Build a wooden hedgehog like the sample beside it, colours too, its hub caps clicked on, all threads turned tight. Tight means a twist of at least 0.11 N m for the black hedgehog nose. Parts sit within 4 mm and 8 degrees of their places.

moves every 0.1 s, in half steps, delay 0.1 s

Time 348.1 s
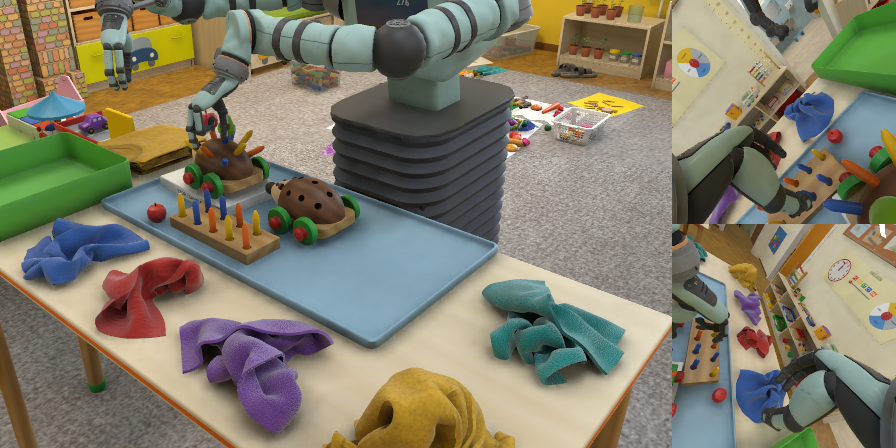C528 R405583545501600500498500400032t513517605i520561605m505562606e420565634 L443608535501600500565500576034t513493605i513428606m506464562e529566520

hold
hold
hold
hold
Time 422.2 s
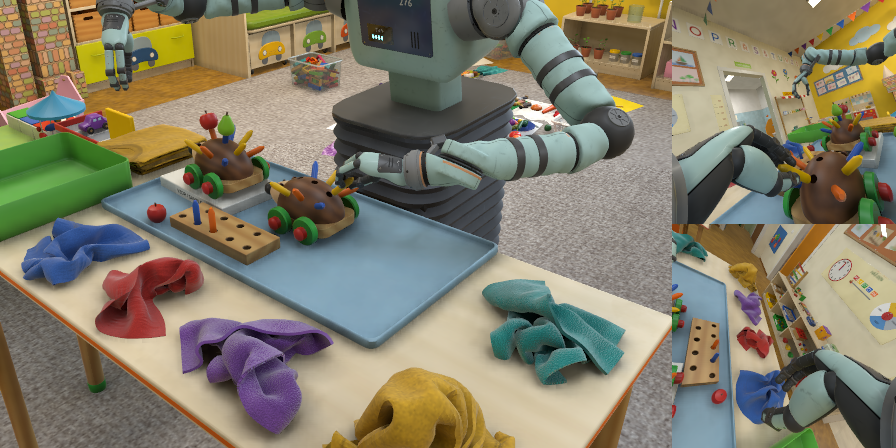C528 R406583544500600500498500400032t513517605i520561605m505562606e419565634 L507620512444568547582552522006t513469605i520451605m505450605e618602521

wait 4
L499502502
hold
hold
L501500502
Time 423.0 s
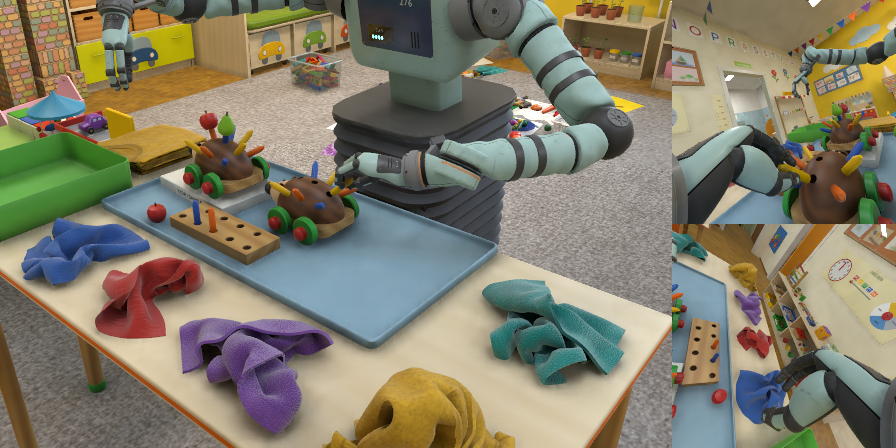C528 R406583544500600500498500400032t513517605i520561605m505562606e419565634 L506620512444568547582552522006t513469605i520451605m505451605e618602521

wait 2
L497502505500502500500
L494502510
L494506510501502498500
L494508508
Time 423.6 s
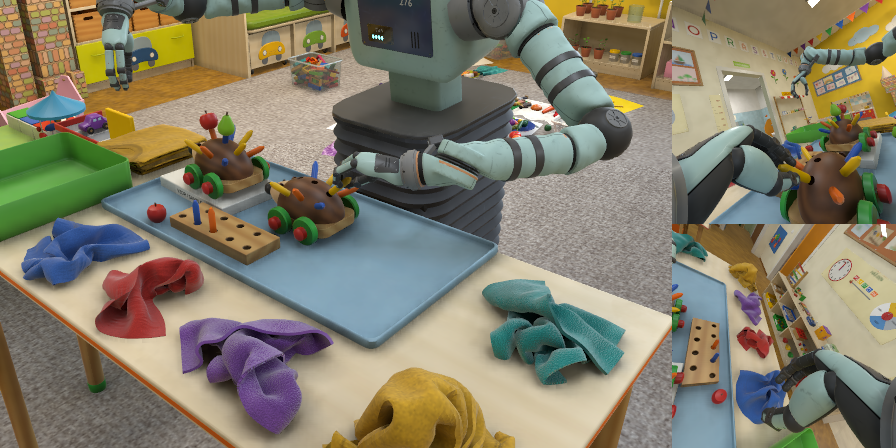C528 R406583544500600500498500400032t513517605i520561605m505562606e419565634 L505620513445568548583552522006t513469605i520451605m505451605e617603521

L494510508500500500500
L494510508
L490514511
L488516511t499495498m500502499
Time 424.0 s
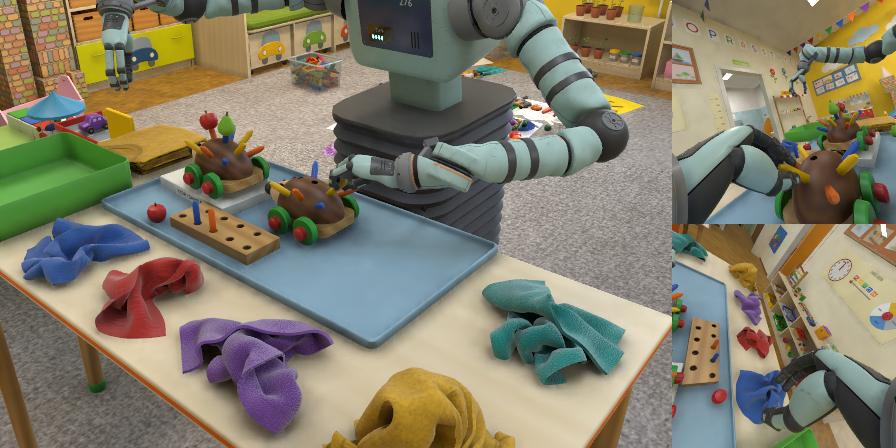C528 R406583544500600500498500400032t513517605i520561605m505562606e419565634 L504622514445568548583551522006t513469605i520451605m505451605e616603521

L492514508
L495508505
hold
hold
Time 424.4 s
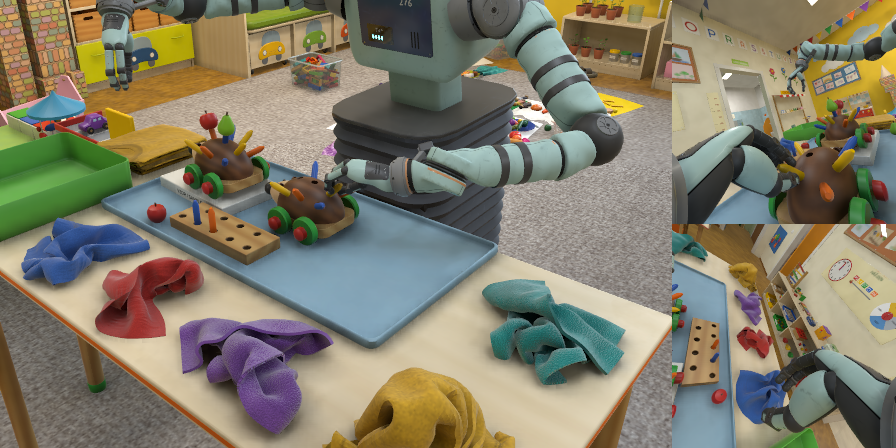C528 R406583544500600500498500400032t513517605i520561605m505562606e419565634 L502625516445568548583551521006t512469604i520451605m505450605e614605521

hold
Lt500497500i500501500m500501500
Lt501500500i500499500m500501500
Lt500501500m500499500
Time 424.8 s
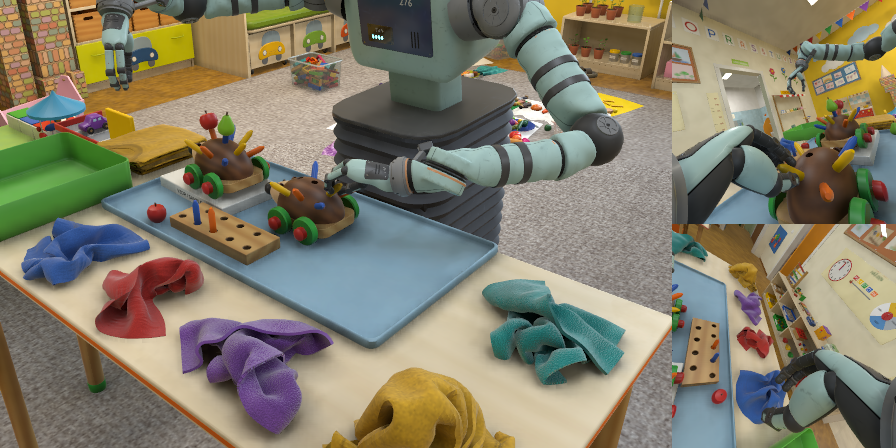C528 R406583544500600500498500400032t513517605i520561605m505562606e419565634 L502624516445568548583551521006t512469605i520451605m505450605e614605521

Lt500502500i500498500m500498500
Lt500502500i500498500m500497500
Lt500503500i500497500m500497500
Lt500509500i500493500m500493500
